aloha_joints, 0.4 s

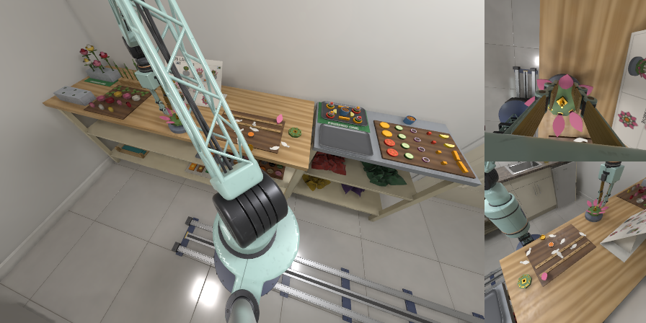R joints 37 47 90 -2 44 -34, 706 -526 118, -2 -1 -100, -4 -100 1, 37. Torso joints 166. Base. Camera 2 141 745, 18 -55 -81, -95 -31 0
[0.651, 0.815, 1.567, -0.036, 0.771, -0.589, 0.21, 0.166, 0.000, 0.000, 0.000]

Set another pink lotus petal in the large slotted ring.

[0.649, 0.824, 1.572, -0.040, 0.757, -0.584, 0.16, 0.166, 0.000, 0.000, 0.000]
